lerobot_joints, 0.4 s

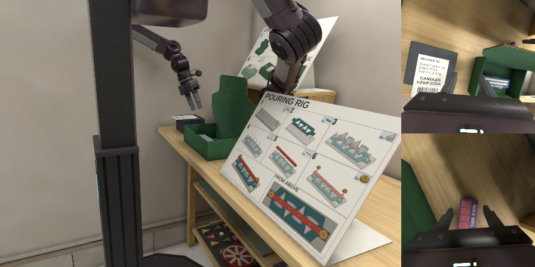R joints 41 12 -78 63 -42 -27 -135, 463 57 48, 14 34 -93, 93 -38 0, 71. L joints -53 56 17 116 -43 -18 -91, 292 336 141, 30 -26 -92, 15 -94 32, 50. Torso joints 933. Base. Camera -177 -745 357, 40 87 -28, 91 -41 3
{"right_j1.pos": 41.0, "right_j2.pos": 12.2, "right_j3.pos": -78.1, "right_j4.pos": 62.5, "right_j5.pos": -41.6, "right_j6.pos": -26.6, "right_j7.pos": -134.5, "right_grip.pos": 64, "left_j1.pos": -53.0, "left_j2.pos": 55.6, "left_j3.pos": 16.7, "left_j4.pos": 116.4, "left_j5.pos": -42.9, "left_j6.pos": -17.6, "left_j7.pos": -91.0, "left_grip.pos": 46, "t1.pos": 933.4, "forward.pos": 0.0, "left.pos": 0.0, "turn_left.pos": 0.0}

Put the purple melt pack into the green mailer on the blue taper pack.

{"right_j1.pos": 39.2, "right_j2.pos": 10.9, "right_j3.pos": -79.7, "right_j4.pos": 57.3, "right_j5.pos": -34.7, "right_j6.pos": -21.0, "right_j7.pos": -138.8, "right_grip.pos": 64, "left_j1.pos": -53.0, "left_j2.pos": 55.6, "left_j3.pos": 16.7, "left_j4.pos": 116.4, "left_j5.pos": -43.0, "left_j6.pos": -17.6, "left_j7.pos": -91.0, "left_grip.pos": 46, "t1.pos": 933.4, "forward.pos": 0.0, "left.pos": 0.0, "turn_left.pos": 0.0}
